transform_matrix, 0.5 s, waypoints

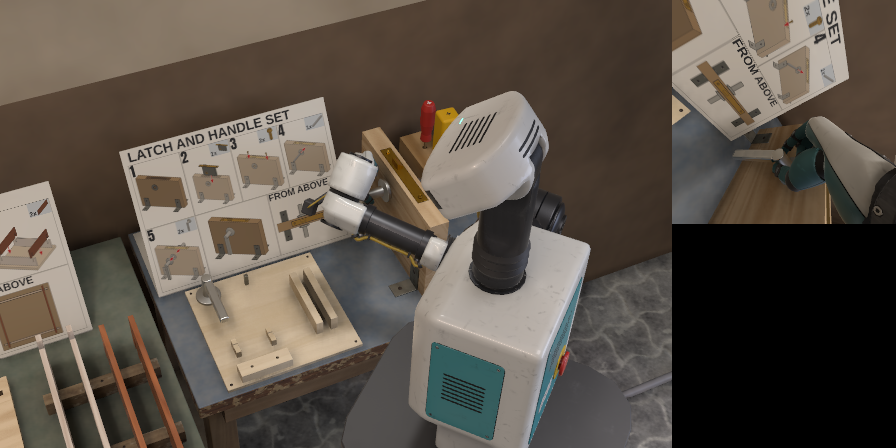R 392 -508 137, -29 -38 -88, 75 -66 3, 3, tips 16 35 124, 16 62 125, 7 44 64, -10 43 57, -22 42 52. Base. Camera -185 806 1498, 31 -63 -71, -90 -44 0
matrix: 0.592 0.750 -0.294 0.392 0.650 -0.660 -0.376 -0.508 -0.476 0.031 -0.879 0.137; gripper: 0.003; thumb: 0.016 0.035 0.124; index: 0.016 0.062 0.125; middle: 0.007 0.044 0.064; ring: -0.010 0.043 0.057; little: -0.022 0.042 0.052
base: 0.000 0.000 0.000

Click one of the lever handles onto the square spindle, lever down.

matrix: 0.592 0.748 -0.299 0.382 0.647 -0.663 -0.378 -0.521 -0.481 0.031 -0.876 0.138; gripper: 0.000; thumb: 0.021 0.074 0.102; index: 0.023 0.025 0.103; middle: 0.007 0.045 0.062; ring: -0.010 0.043 0.056; little: -0.021 0.042 0.052
